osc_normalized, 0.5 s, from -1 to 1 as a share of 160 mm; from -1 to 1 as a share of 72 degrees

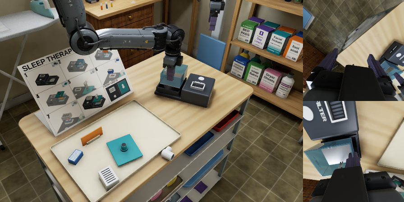R 376 -33 105, 0 0 -100, -24 -97 0, 2. L 557 319 226, 0 0 -100, 0 -100 0, 94. Base. Camera 416 -949 742, -10 75 -65, 99 15 1

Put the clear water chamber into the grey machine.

[-0.030, -0.036, -0.003, 0.009, -0.027, 0.000, 1.00, 0.000, 0.000, 0.000, 0.000, 0.000, 0.000, -1.00, 0.000, 0.000, 0.000]
